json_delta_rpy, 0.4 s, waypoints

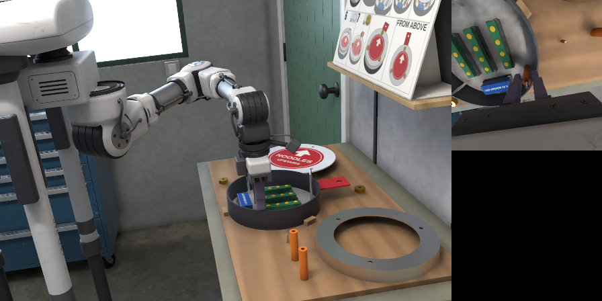R 569 -80 75, 1 2 -100, -2 -100 -2, 22. Base. Camera 426 -1020 564, 8 93 -35, 99 -12 -10

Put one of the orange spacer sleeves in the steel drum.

{"arm": {"position": {"x": 0.1, "y": -0.1, "z": 11.2}, "grip": 0.27}}
